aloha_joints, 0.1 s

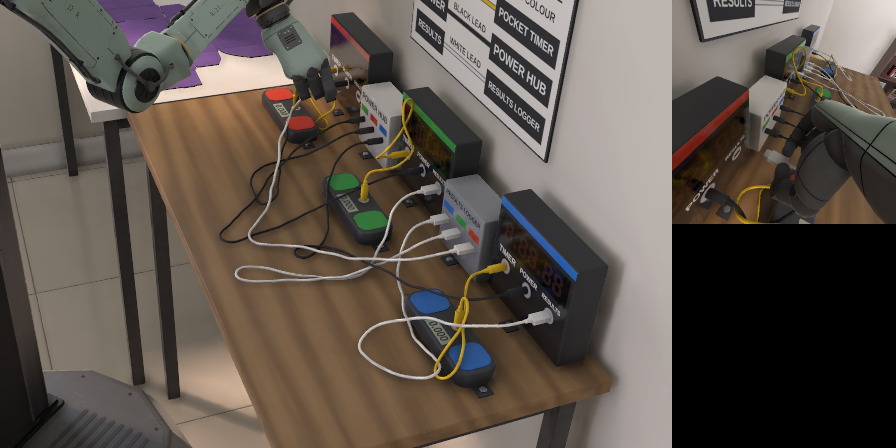R joints -82 29 81 -41 -107 117, 309 568 863, 20 33 -92, 76 -64 -6, 3, tips 23 39 129, 24 70 131, 8 54 75, -13 52 67. Torso joints 620. Base. Camera 1005 -902 1702, -34 75 -57, 90 43 4
[-1.435, 0.502, 1.409, -0.724, -1.872, 2.043, 0.03, 0.023, 0.039, 0.129, 0.024, 0.070, 0.131, 0.008, 0.054, 0.075, -0.013, 0.052, 0.067, 0.620, 0.000, 0.000, 0.000]

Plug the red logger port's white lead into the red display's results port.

[-1.437, 0.536, 1.296, -0.712, -1.835, 2.125, 0.00, 0.025, 0.051, 0.124, 0.026, 0.059, 0.125, 0.008, 0.054, 0.075, -0.013, 0.051, 0.067, 0.620, 0.000, 0.000, 0.000]
